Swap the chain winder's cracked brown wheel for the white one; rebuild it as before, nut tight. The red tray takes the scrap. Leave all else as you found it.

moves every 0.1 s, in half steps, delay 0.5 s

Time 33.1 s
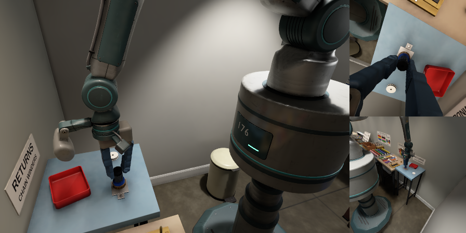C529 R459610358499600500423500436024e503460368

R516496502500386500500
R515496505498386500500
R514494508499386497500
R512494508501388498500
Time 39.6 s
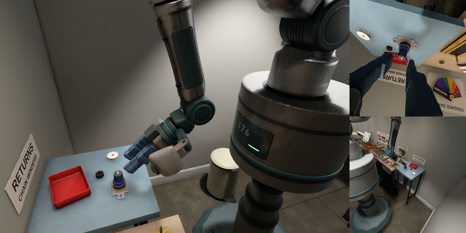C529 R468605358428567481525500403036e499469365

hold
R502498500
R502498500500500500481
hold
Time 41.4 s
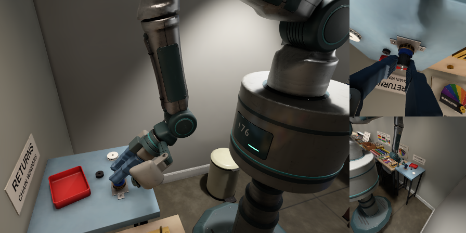C529 R459612357428567482525500403024e497474366

R507438506500502500500
R519458533500506500500
R529484562500512500500
R533522573500514502500
R530554565500514502500
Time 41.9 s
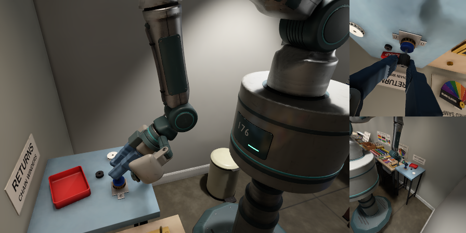C529 R459606357428567482525500403024e498470366

R523572546500510500500
R514574528500506500500
R509560513500504500500
R506544505
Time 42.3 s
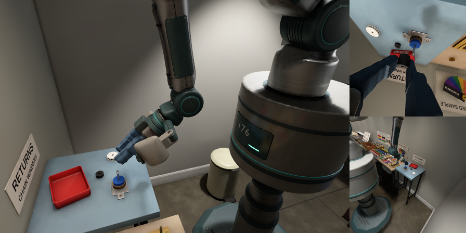C529 R464601367427567487518500402024e500463373

R502528500
R502518498
R502508498
hold
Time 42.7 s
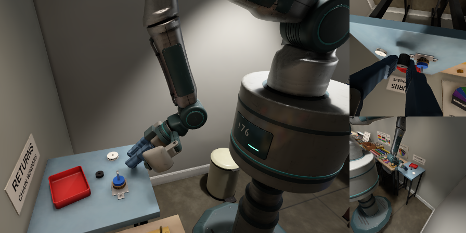C529 R467616374426567490513500401024e492481377

hold
R502500500500500500513
hold
hold
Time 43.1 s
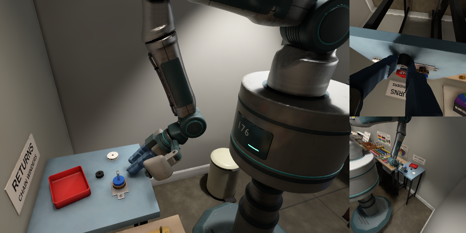C529 R467621374426567491512500401024e491485377

hold
hold
hold
R506470497500498500500
R511442489500496500508
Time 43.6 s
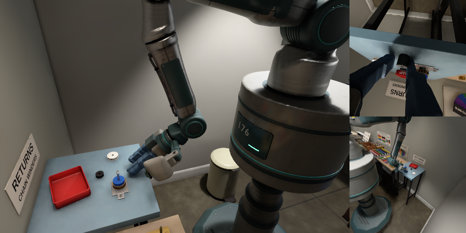C529 R467621374426567491512500401037e491486376

R513430469498492500500
R510440449496488500500
R497468427494484499500
R482498419492484499500
R464522437494488499500
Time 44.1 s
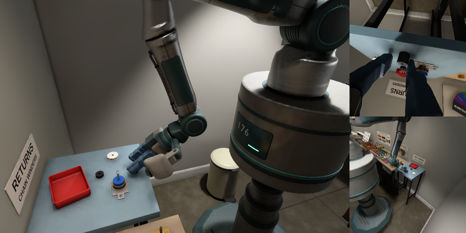C529 R468615373427567490514500401037e493480376

R456532468
R463530491
R476520499
R492508501
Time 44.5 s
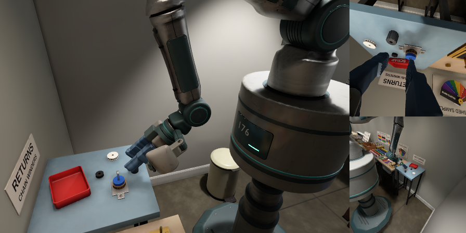C529 R467609360428567480523496403045e497472369

R498500500
hold
R502498500
R502498500500500500481
